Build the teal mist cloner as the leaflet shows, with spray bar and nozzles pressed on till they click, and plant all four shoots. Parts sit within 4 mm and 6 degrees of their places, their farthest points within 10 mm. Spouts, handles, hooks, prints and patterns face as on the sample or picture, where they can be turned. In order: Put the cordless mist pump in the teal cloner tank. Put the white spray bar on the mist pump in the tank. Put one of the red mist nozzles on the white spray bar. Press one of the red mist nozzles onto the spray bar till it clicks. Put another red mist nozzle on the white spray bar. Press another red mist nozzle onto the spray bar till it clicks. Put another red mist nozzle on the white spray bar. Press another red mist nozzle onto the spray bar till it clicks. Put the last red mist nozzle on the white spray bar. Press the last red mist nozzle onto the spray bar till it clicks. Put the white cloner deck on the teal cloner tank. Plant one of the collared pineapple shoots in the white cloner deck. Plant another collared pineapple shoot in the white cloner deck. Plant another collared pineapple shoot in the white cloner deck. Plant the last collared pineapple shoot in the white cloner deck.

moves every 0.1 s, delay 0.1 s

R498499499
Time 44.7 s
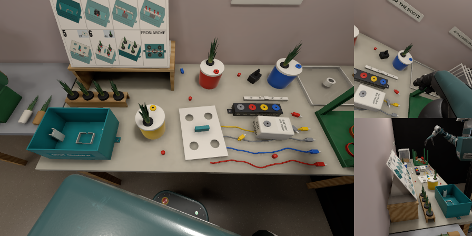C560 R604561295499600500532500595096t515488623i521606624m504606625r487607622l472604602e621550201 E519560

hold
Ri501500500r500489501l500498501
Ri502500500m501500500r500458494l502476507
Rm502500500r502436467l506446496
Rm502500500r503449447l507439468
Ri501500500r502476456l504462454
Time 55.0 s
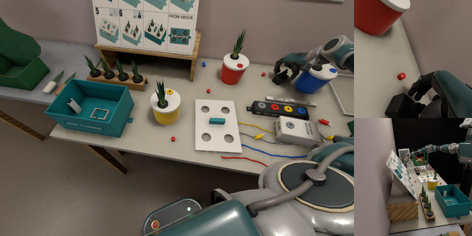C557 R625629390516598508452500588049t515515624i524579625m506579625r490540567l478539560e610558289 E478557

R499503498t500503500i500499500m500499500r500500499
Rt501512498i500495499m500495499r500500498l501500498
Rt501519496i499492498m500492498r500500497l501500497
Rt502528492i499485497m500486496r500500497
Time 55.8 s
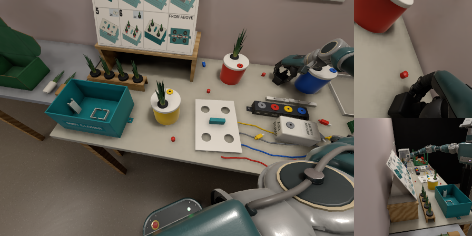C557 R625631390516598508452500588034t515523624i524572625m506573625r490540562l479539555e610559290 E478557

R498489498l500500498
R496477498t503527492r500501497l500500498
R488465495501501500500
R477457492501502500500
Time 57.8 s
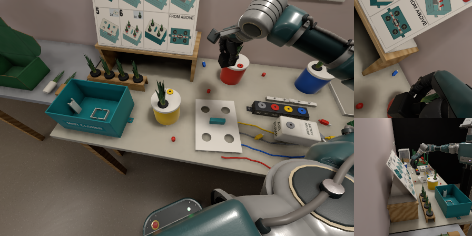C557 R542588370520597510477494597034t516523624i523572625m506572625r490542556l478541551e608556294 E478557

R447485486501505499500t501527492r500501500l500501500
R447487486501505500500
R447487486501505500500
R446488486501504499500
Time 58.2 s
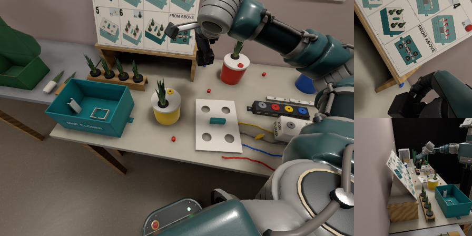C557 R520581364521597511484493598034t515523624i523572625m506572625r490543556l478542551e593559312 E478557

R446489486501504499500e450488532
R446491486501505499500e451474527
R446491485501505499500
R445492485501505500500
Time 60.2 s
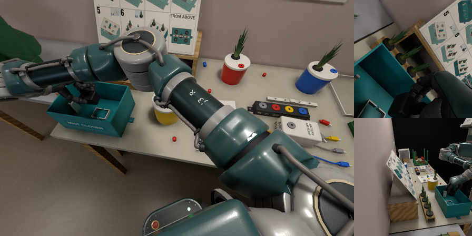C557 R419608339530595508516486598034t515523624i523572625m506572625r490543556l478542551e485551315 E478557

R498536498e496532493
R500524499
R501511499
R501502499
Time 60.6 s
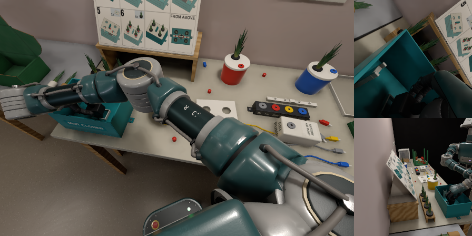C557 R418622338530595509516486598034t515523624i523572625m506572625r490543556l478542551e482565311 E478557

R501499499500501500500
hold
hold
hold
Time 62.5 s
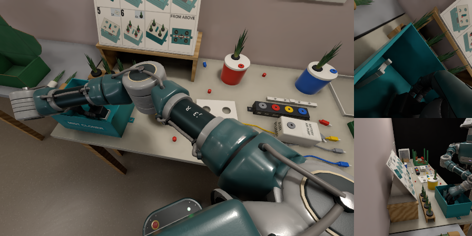C557 R418627339524597505519490598034t514523624i523572625m506572625r490543556l478542551e484568312 E478557

R505506503493500509500
R503502502496500505500
hold
R500501499
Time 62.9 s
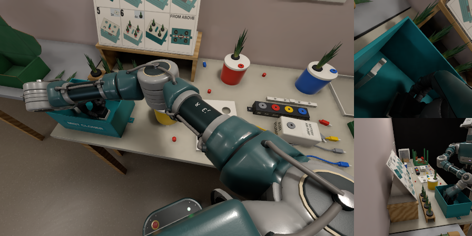C557 R419629340515599497519500598034t514523624i523572625m506572625r490543556l478542551e490570317 E478557

hold
hold
Re498489501
Re497478502
Re496475501
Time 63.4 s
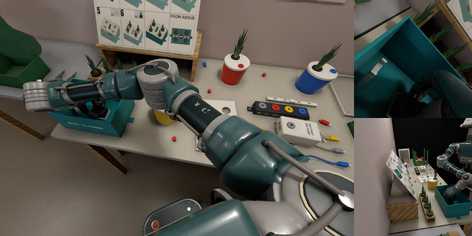C557 R419629340515599497519500598034t514523624i523572625m506572625r490543556l478542551e490568317 E478557

R500500498e495476499
Re493475497
Re494483497
hold
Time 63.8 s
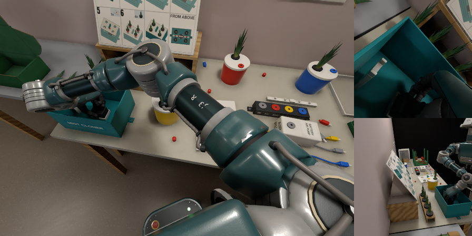C557 R419629340515599497519500598034t514523624i523572625m506572625r490543556l478542551e488557317 E478557

Rt504527491m500487496
hold
hold
R501501500500499500500t502520495i499490498m500491497
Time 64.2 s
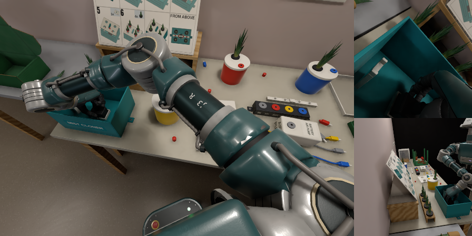C557 R419629340515599497519500598034t515523624i523572625m506572625r490543556l478542551e487555317 E478557

R501501500500498500500t500506499i500497499m500497499
Rt499499500i500501500m500501500
Rt499499500i500501500m500502500
Rt499499500i500502500m500502500
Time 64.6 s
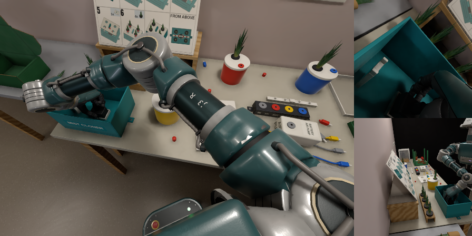C557 R419629340515599497517500598036t515521624i523573625m506573625r490543556l478542551e487555317 E478557

R500498499t500498500i500502500m500503500
R500489499t500494500i500506500m500506500r500499502l500499501e504503502
R501478499t500503500i500498500m500498500r500497510l501497509e508504505
R503465500500500501500t500505500i500495500m500493500r500498510e509497507
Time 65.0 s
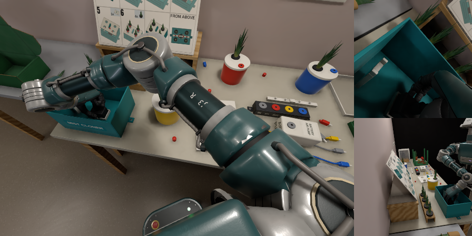C557 R419627340515599497517500598043t515518624i523576625m506577625r490542556l478542551e488556317 E478557

R506454502499500501500i500489500m500489500e512483509
R513449506499500501500t500505500i500495500m500496500e516472510
R522453508499500501500t500504500i500496500m500496500e524472513
R533462513499500502500t501500500i500499500m500500501
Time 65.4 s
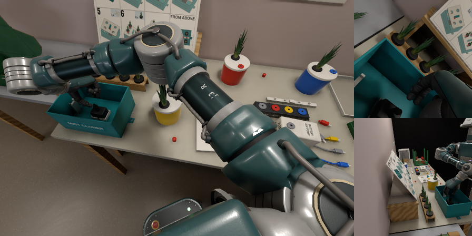C557 R422610341514599496517501598030t515523624i523568625m506569625r490540566l479539560e494549321 E478557

R542472517t501505499i500496500m500497500r500500499l500500499
R547485519499500501500t500501500i500499500m500499500r500499500
R549493520499500501500t500504499i500498499m500498499r500500499e551495515
R551500519t499500500i500501500m501500500r500500501l501500500e552498512
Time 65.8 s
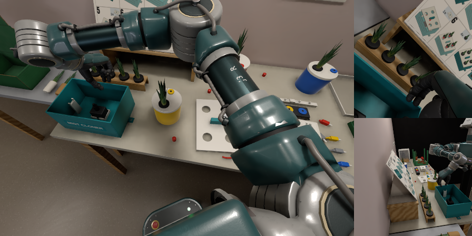C557 R438597348511599495517503598024t516527624i523566625m506567625r490540566l478539559e512542329 E478557

R552502516500500501500e551498508
R552503512499500501500m500501501
R553503510
R553503508
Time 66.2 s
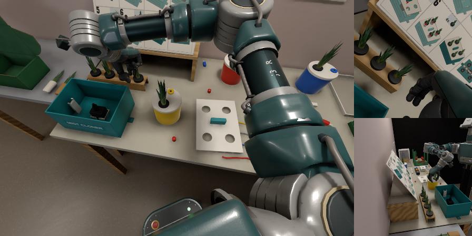C557 R460598356510599494517504598024t515528624i523566625m507567625r490540566l479539559e535541332 E478557

R553503506500501501500e554502494
R553503504e554501490
R554503503499500501500e553504486
R554503502e553506482
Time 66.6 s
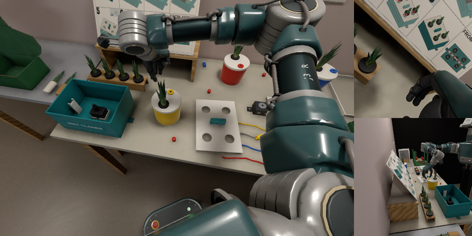C557 R483600359508599494518505598024t515528624i523567625m506567626r490540567l479539559e558543330 E478557

R554503502499500501500
R554502501
R554503500
R553503499499500501500
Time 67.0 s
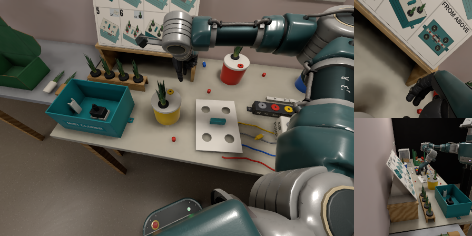C557 R507601361506599492517507598024t515528624i523567625m506567626r490540567l479539559e581546321 E478557

R554503498
R554502498
R554502497500500501500
R554503497
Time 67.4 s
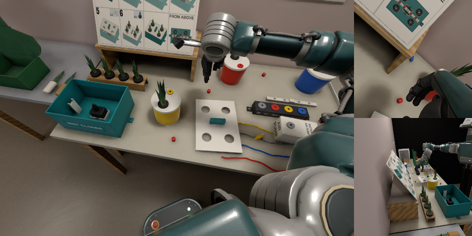C557 R530603361505599491517508598024t515528624i523567625m506567626r490540567l479539559e600549305 E478557

R554503497499501501500
R554503498
R554502498
R554502497500500501500
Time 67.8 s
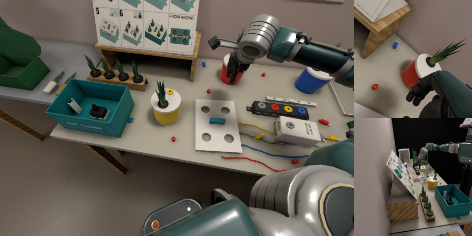C557 R553604360503599490518510598024t515528624i523567625m506567626r490540567l479539559e612552287 E478557

R554503497499500501500e513506462
R553503497499500501500e510508465
R553503497
R554503497500500501500
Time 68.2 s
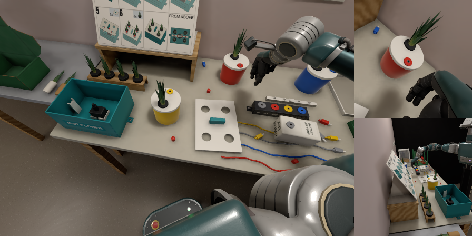C557 R577605360502599488518511598024t515528624i523567625m506567626r490540567l479539559e618555271 E478557

R554504497
R553506498499500501500
R552509498499500501500e502503485
R551514497e501505490
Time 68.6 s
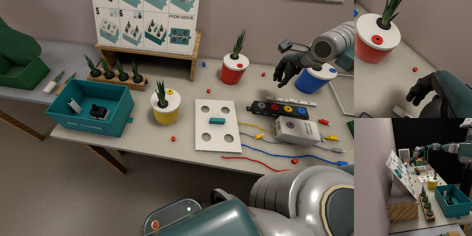C557 R600608359500599488517512598024t515528624i523567625m506567626r490540567l479539559e620556261 E478557

R549520497500501501500e500505496
R541527498
R531532499500500501500
R517529499499500501500
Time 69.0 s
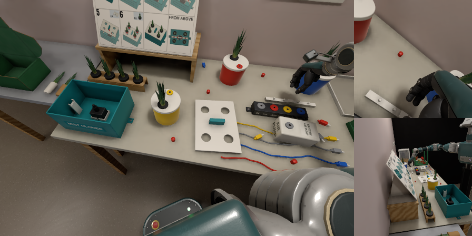C557 R621618359498599487518513598024t515528624i523567625m506567626r490540567l479539559e621559258 E478557

R506520499
R500510499
hold
hold
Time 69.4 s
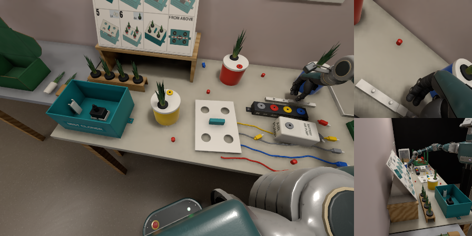C557 R626627358497599486518515597024t515528624i523567625m506567626r490540567l479539559e620558260 E478557

hold
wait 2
R497499499
hold
hold
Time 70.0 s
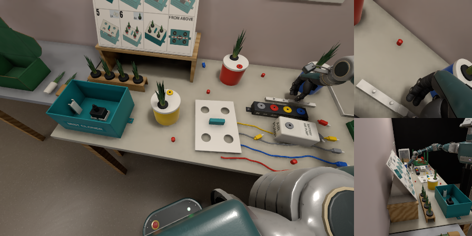C557 R626627358497599486518514597024t515528624i523567625m506567626r490540567l479539559e620558260 E478557

hold
R499509498
R500518498500501499500
R500520499
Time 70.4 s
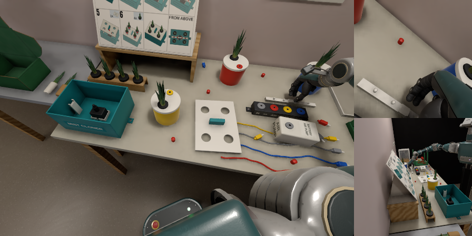C557 R626630358497599486518514597024t515528624i523567625m506567626r490540567l479539559e620558260 E478557

R499516499t500501500i500498500m500496499
R499509498t500503500i500495500m500494499
R499503499m500494500
Rt500503500i500495500m500495500
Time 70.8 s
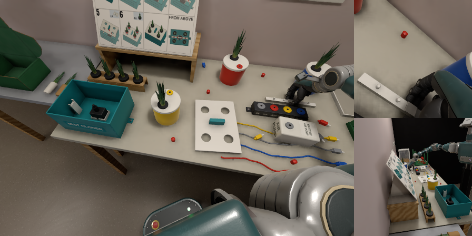C557 R626636358498599486519514597019t515529624i524564625m506563625r490540567l479539559e620558262 E478557

Rt500503500i500495500m500495500
Rt500498500i500495500m500499500
Rt500502499i500499499m500499499r500500499
R499498499t501508498i499499499m500498499r500500498l500500499
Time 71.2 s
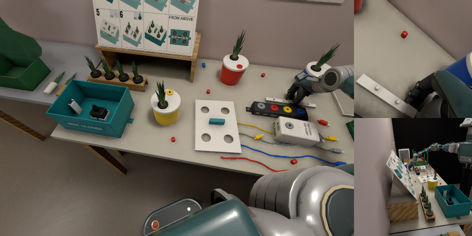C557 R626636358498599486519514597016t515528624i524559626m506560625r490540567l479539559e620558262 E478557

R498489499t501514496i499497498m500495497r500500497l500500497
R495478499t501512497r500500497
R486468499i499494498m499493497r500500497l501500497
R474463499r500500497e501501492
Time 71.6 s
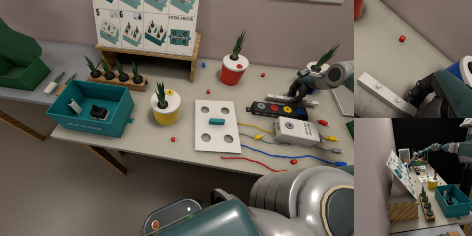C557 R624630358498599486519514597013t515532623i523560625m507560625r490540563l479539557e620557260 E478557

R461465500r500500497l501501498e500503498
R453472501m500494498r500500497l500501498
R448479501
R446485501500500501500r500501497l500500498
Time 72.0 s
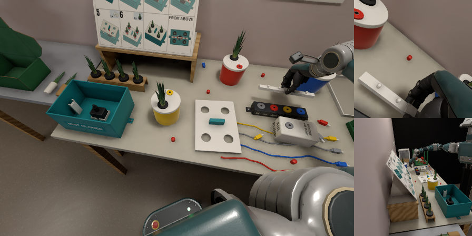C557 R608617359498599486519514597013t515532624i523560625m506559625r490540560l479540554e621558259 E478557

R444488501
R444492501
R444493501r500501498l500501499
R444493501
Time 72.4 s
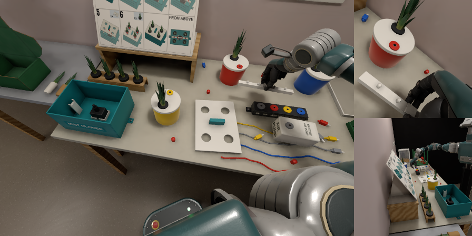C557 R584612359497599487519514597013t515532624i523560625m506559625r490541558l479540552e620556266 E478557

R444494501
R444494501r499501499l500501499
R444493500
R444493500
